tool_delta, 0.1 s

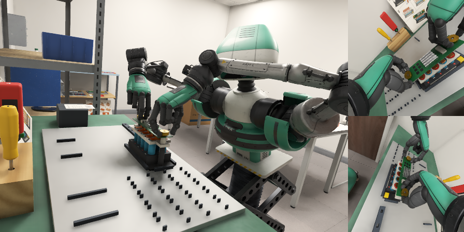R -88 189 732, 1 100 1, 31 0 -95, 18, tips 10 29 124, 26 60 125, 6 64 125, -10 43 56, -22 42 51. L 1 188 591, 0 100 -1, 91 0 41, 29, tips 15 -25 124, 24 -69 126, 6 -69 125, -10 -40 66, -22 -39 60. Base. Camera 313, 3 24 97, 99 -13 0

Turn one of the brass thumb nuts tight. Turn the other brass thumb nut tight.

R500500500500500501503t501499500i500502500m500502500r500500500l501499501 L500500500500500500499t500500500i500500499m500500501r500500500l500500500 B500500500
